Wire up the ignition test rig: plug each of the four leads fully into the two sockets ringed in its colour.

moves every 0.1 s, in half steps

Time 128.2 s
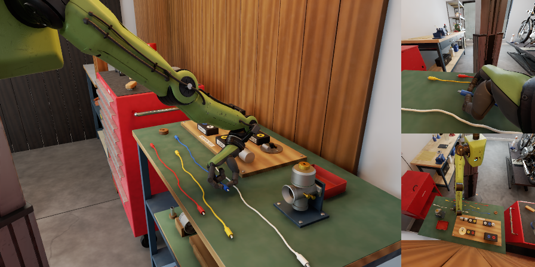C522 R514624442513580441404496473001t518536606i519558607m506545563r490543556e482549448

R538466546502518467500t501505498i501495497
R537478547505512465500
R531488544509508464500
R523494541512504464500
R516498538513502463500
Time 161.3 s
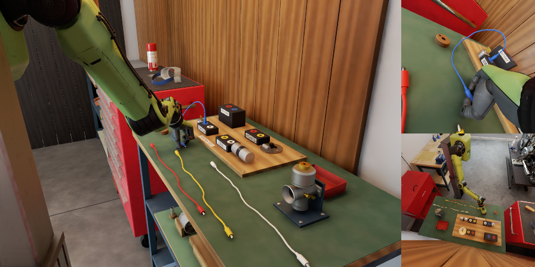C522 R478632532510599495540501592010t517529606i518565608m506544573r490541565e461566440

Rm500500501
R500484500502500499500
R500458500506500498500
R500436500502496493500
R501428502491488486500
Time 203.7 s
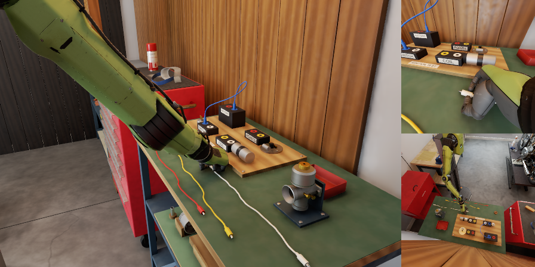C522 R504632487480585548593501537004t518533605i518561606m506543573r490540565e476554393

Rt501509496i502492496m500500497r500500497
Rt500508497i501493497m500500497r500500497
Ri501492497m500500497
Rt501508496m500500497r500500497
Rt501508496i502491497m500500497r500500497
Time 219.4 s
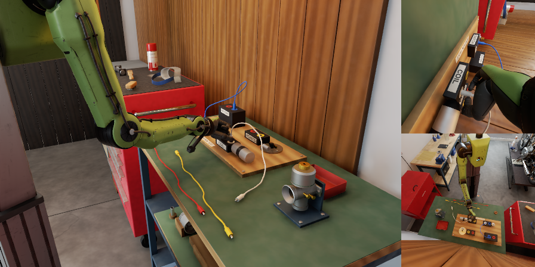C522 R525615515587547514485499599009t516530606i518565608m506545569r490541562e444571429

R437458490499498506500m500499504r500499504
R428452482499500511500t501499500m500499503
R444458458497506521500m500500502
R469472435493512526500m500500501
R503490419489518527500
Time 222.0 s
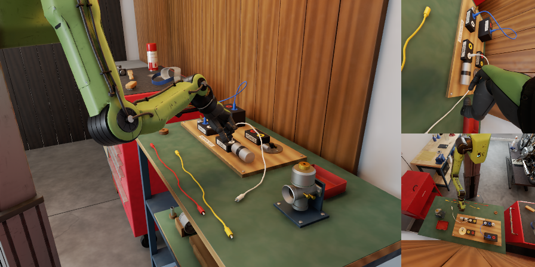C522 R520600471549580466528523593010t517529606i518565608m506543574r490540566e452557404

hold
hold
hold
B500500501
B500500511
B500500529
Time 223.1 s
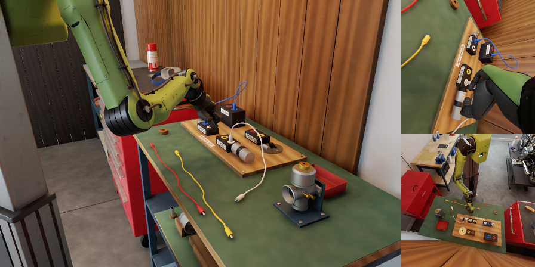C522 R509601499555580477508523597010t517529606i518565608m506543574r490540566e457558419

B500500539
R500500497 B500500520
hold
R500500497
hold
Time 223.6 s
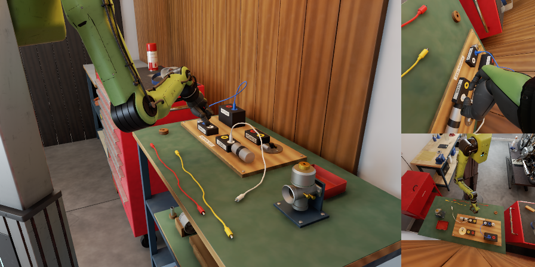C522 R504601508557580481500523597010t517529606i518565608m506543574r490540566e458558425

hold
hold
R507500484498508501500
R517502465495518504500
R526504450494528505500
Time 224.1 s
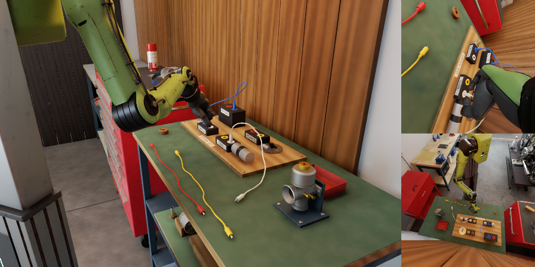C522 R506601504554581476506524597010t517529606i518565608m506543574r490540566e460557423

R528506443492532506500
R529504437492536506500
R529504437493538504500
R529504437493538504500
R528506440491538502500
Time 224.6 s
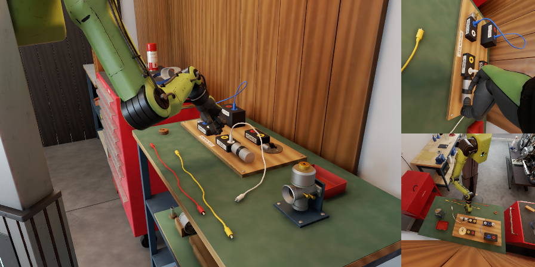C522 R513602488539581456535531589010t517529606i518565608m506543574r490540566e467552417

R528506443493538501500
R526506444494538499500
R523506447494538499500
R522506448495538497500
R523506450495538497500
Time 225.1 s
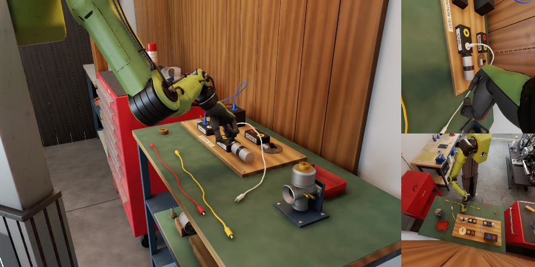C522 R518604473522578442562535570010t517529606i518565608m506543574r490540566e472549414

R522506451496538495500
R519506453496540495500
R517506455496538495500
R515506456496538493500
R514508457496538493500
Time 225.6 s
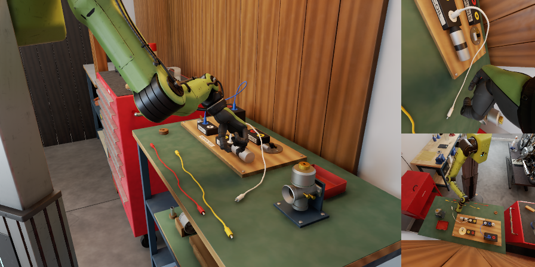C522 R522606460503576435584534543010t517529606i518565608m506543574r490540566e476546413

R512508459498538491500
R512508461498536491500
R511510460497536490500
R509510461498538488500
R508510465498538488500
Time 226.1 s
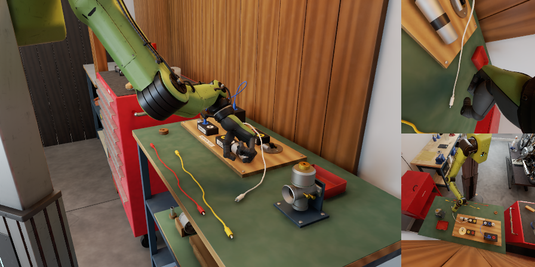C522 R524609450487575435596526511010t517529606i518565608m506543574r490540566e477545413

R506510466498536488500
R504512468500536487500
R504514471500536487500
R504514473500536487500
R502514475500536484500
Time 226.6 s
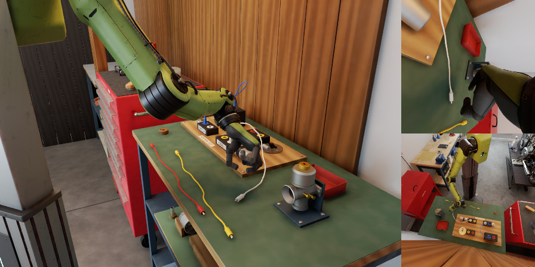C522 R525612442475576441597515479010t517529606i518565608m506543574r490540566e478546416

R501516476500534484500
R501518479500534484500
R499520483500536484500
R498522486502536483500
R500524490502534483500
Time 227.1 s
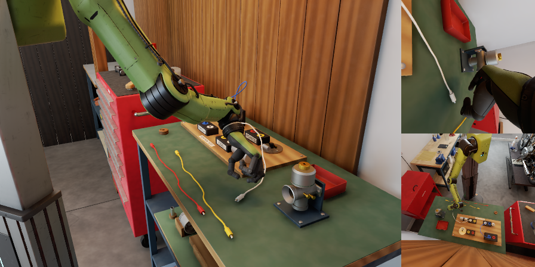C522 R525618438468581450586502449010t517529606i518565608m506544574r490540566e478547420

R499524493503530485500
R497522497503526487500
R497518500501522489500
R498510501502512493500
R500504500500504497500
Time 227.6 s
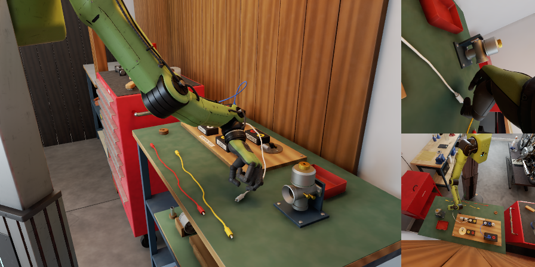C522 R524623437467585459573495432010t517529606i518565608m506543574r490540566e477548425

hold
hold
hold
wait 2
R496506498503498500500
R493516498
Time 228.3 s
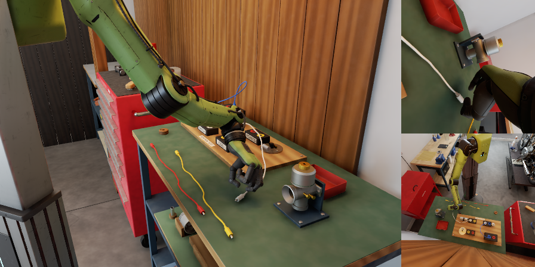C522 R524624437468585459574495432010t517529606i518565608m506543574r490540566e477548425

R492522496504496502500
R495526497504496502500
R496526498504498502500
R497524500504498502500t500501500i500499499
R497520500t500503499i500496498
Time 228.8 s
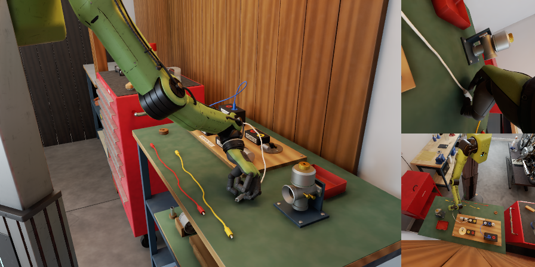C522 R523630436467586461575499434010t517529606i518565608m506543574r490540566e475550426

R499516498501500502500t500502500i500498500
R500510500501500502500t500503499i500497499m500500499
Rt501506498i501495498m500500497r500500497
Rt502510496i502491496
Rt501509496m500500497r500500497
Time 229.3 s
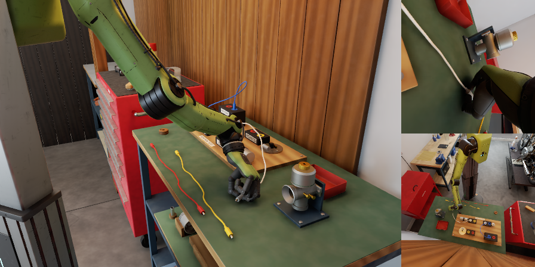C522 R523632436467586462575500434001t518535604i519560605m506543571r490540563e475550427

Rt501508497i501492498m500500497r500500497
Rm500500497
Ri501491497m500500497r500500497
Rt501509496i502490496m500500497r500501497
hold
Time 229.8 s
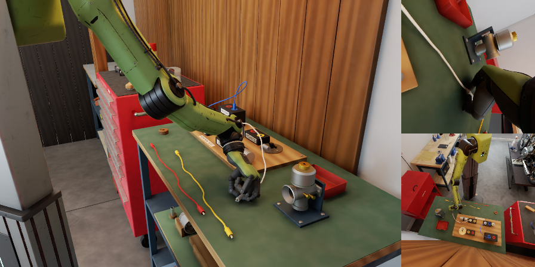C522 R523631436467586462575500434001t518536605i518559606m506544567r490541559e475550427

R498496501498500501500m500500497r500501497
R498482501497498500500
R500462500493494504500t501508496i501491496m500501498r500501498
R506446501489488509500t500505498i500495498m500501498
R513440503487480516500t500504498i500496498r500502499
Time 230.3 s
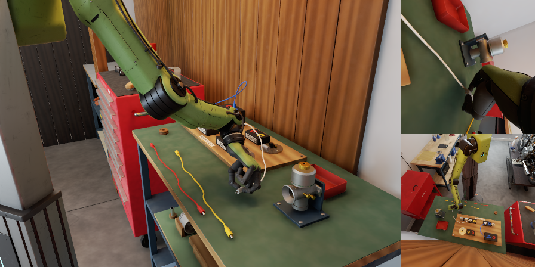C522 R524623436466583455579499439001t518536606i518559607m506544563r490542556e476549424

R521440506488474520500m500501499
R530448511491472520500
R538460515495470519500
R542472520498468517500
R545480523502464514500
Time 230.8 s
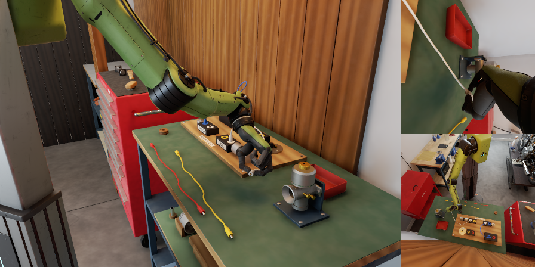C522 R533612440467574442592511462001t517536606i518559607m506545563r490544555e482545423

R547486529506464511500
R549490537509464505500
R547496541513466503500
R543500542513468500500
R536500537512472498500
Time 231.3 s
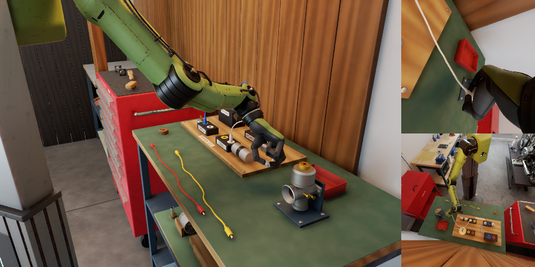C522 R545611449482578441598517493001t517536606i518559607m506545563r490544555e485542425

R531500534512478498500
R519500523509486498500
R507500512
R501500502502498499500
R500500500
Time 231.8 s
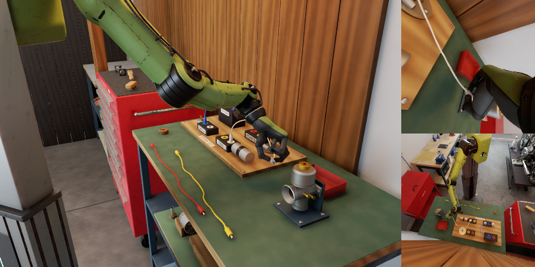C522 R549611453488581443599516502001t517536606i518559607m506545563r490544555e486542425

hold
B497500502
B489500506
B477500513
B464499520
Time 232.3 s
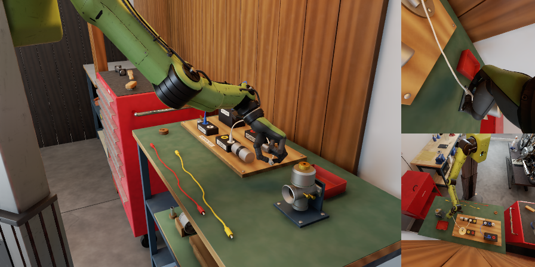C522 R547611452490581443599516505001t517536606i518559607m506545563r490544555e484542423

B453499527
R496496495 B445498531
B438498534
B434498537
B432498537
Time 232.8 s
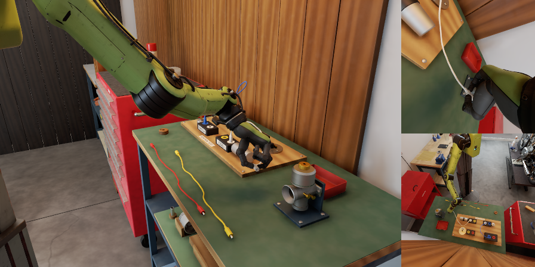C522 R534611442497581442597516516001t517536606i518559607m506545563r490544555e476542407

B433498538
B436498536
B442498532
Rt501503499i501495497 B450498527
B460499522
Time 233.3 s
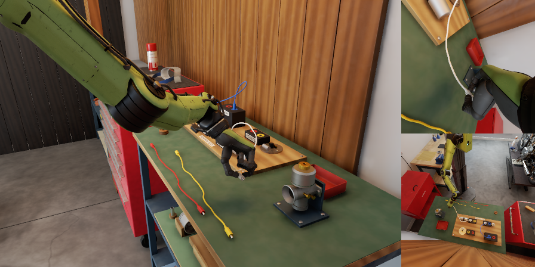C522 R522610430504582442595516528002t518535606i518559607m506545563r490544555e469542388

B471499515
R500502503 B484500508
hold
R501502504
Rt500505498
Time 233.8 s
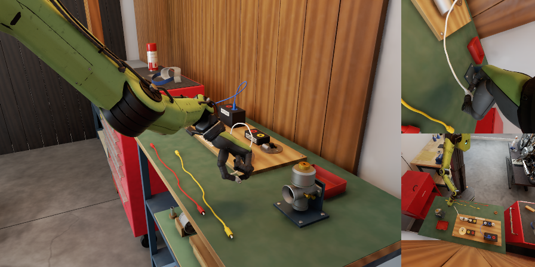C522 R521611428505581442594516530002t518535606i518558607m506545563r490544555e468542383

hold
hold
hold
hold
hold
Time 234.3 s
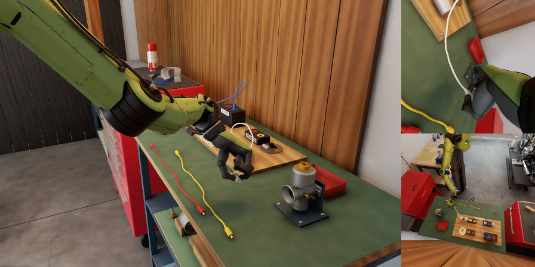C522 R521611427505581442594516530002t518535606i518558607m506545563r490544555e468542383

R505498503497490500500
R510496502496480501500
R513494503493472501500
R514494507493468501500
R514496514494464499500
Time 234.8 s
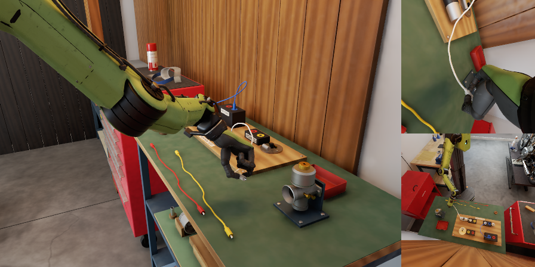C522 R524609429517579441586518548002t518535606i518558607m506545563r490544555e469541381

R513500518497462500500
R511502522499460498500
R508506522502460499500
R505510527506460498500
R501516530509462498500
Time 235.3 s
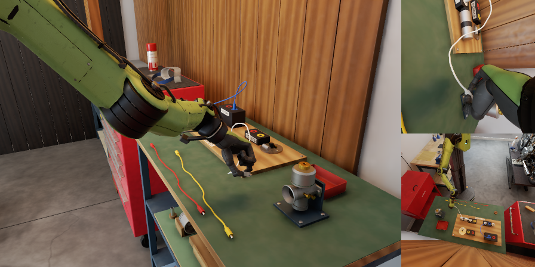C522 R527611435537579451563516576002t518535606i518558607m506545563r490544555e470540377

R498522533513462500500
R494530531516464500500
R490542526518466503500t499505498i501494497
R491552520518468503500t499504498i501495498
R495556512518472503500t499505498
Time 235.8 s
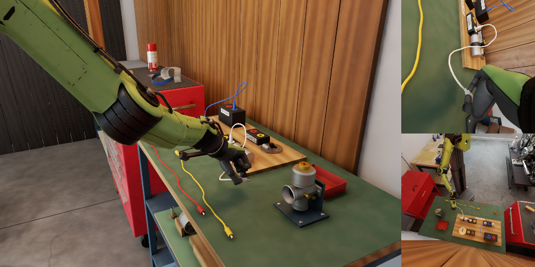C522 R527621443548585476537505593002t517535606i518558607m506545563r490544555e468542374

R497552505515478503500t500506497i501493496
R497546503510488502500t500504498i501495497
R498538501501494502500
R498522501
hold
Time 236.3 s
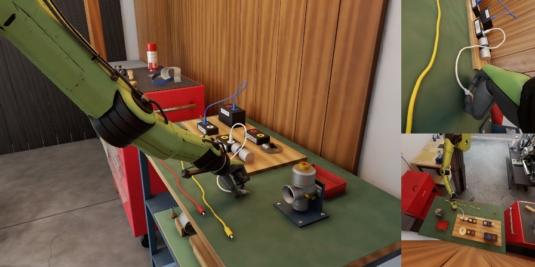C522 R526631444548586484529501596002t517535606i518558607m506545563r490544555e464545379

hold
hold
hold
hold
Rt500502499i500497499
Rt499500500i500499500
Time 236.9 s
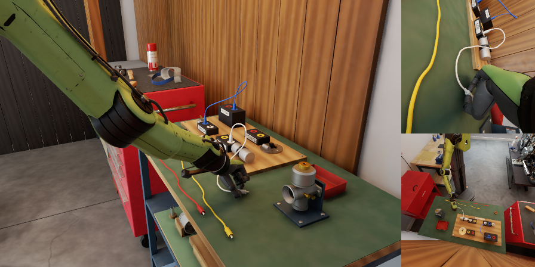C522 R526631444548586484529501596002t517535606i518558607m506545563r490544555e464545379

Rt500498500i500502500
Rt500497501i500503500
Rt501496500i500504499
Rt500496500i499504500m500500501r500499501
Rm500499505r500498505
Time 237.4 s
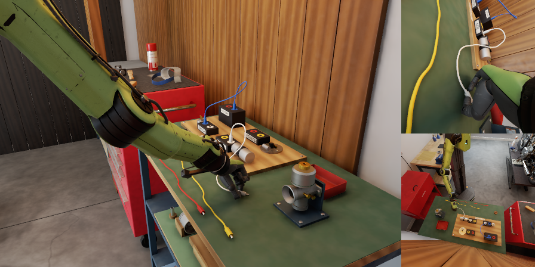C522 R526631444548586484529501596009t517530606i518563607m506545563r490543556e464545379

Rt500498500i499502501m500498507
Rm500498508r500499505
Ri500501500m500500506r500499505
Ri500501500m500500504r500499505
Rm500500503r500499504
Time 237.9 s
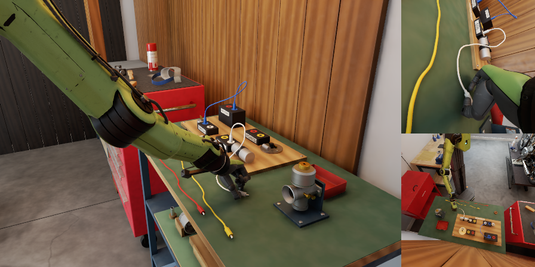C522 R526631444548586484529501596010t517529606i518565608m506543573r490541564e464545379

Rm500500502
hold
hold
R500480500503500500500
R500458500503500497500
R499444498495498494500
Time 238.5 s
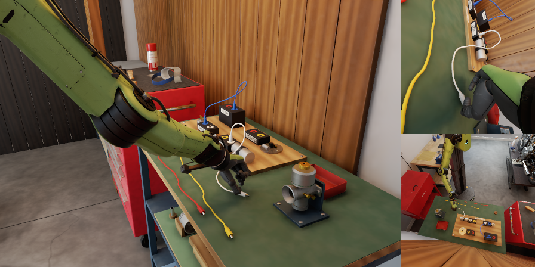C522 R526625444549586485529500596010t517529606i518565608m506543574r490540566e465544375

R497444500485494489500
R490452503477490485500
R479464507471488487500
R470474507467488488500
R461480509467486491500
